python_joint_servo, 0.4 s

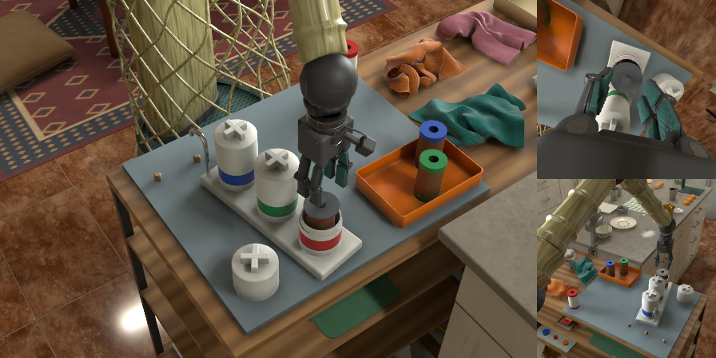R joints 118 17 -21 77 16 -42 -28, 799 -587 997, -1 0 -100, -16 -99 0, 52. Torso joints 817. Camera 1243 -1318 1940, -41 53 -74, 81 59 -2
arm.servo_j([2.060, 0.297, -0.369, 1.347, 0.287, -0.725, -0.485])
arm.gripper.move(0.052)
torso.move(0.817)

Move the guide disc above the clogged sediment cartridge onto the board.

arm.servo_j([2.055, 0.301, -0.366, 1.344, 0.287, -0.723, -0.486])
